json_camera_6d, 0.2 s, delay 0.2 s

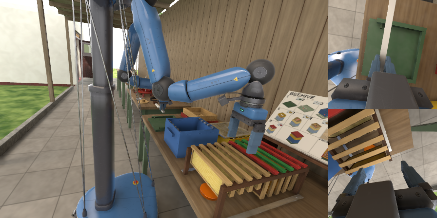R 256 107 505, -9 95 29, 15 30 -94, 94. L -15 -3 1273, -21 74 63, 94 -1 33, 15. Base. Camera 1227, 9 -95 -29
{"right": {"position": [0.256, 0.107, 0.505], "rotation": [0.985, 0.042, 0.168, 0.148, 0.299, -0.943], "gripper": 0.094}, "left": {"position": [-0.015, -0.003, 1.273], "rotation": [-0.254, -0.667, 0.700, 0.944, -0.015, 0.328], "gripper": 0.015}, "base": [0.000, 0.000, 0.000]}

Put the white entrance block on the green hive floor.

{"right": {"position": [0.256, 0.107, 0.506], "rotation": [0.985, 0.041, 0.168, 0.148, 0.299, -0.943], "gripper": 0.094}, "left": {"position": [-0.039, 0.084, 1.249], "rotation": [-0.264, -0.661, 0.702, 0.940, -0.013, 0.341], "gripper": 0.000}, "base": [0.000, 0.000, 0.000]}
